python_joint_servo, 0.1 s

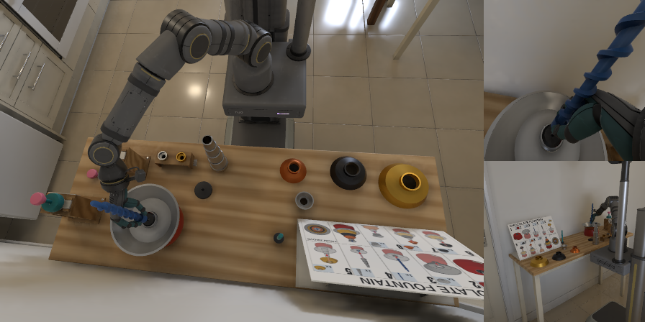R joints 39 40 1 73 42 39 -31, 581 -271 139, 17 36 -92, 90 -43 0, 15, tips 13 25 104, 18 53 105, 3 53 105. Torso joints 523. Base. Camera 642 74 823, -33 -11 -94, -8 99 -8
arm.servo_j([0.672, 0.706, 0.018, 1.279, 0.733, 0.686, -0.547])
arm.gripper.move(0.015)
arm.move_thumb(0.013, 0.025, 0.104)
arm.move_index(0.018, 0.053, 0.105)
arm.move_middle(0.003, 0.053, 0.105)
torso.move(0.523)
base.move(0.000, 0.000, 0.000)

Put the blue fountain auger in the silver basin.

arm.servo_j([0.652, 0.694, 0.003, 1.294, 0.711, 0.664, -0.542])
arm.gripper.move(0.000)
arm.move_thumb(0.014, 0.039, 0.100)
arm.move_index(0.017, 0.043, 0.102)
arm.move_middle(0.004, 0.048, 0.103)
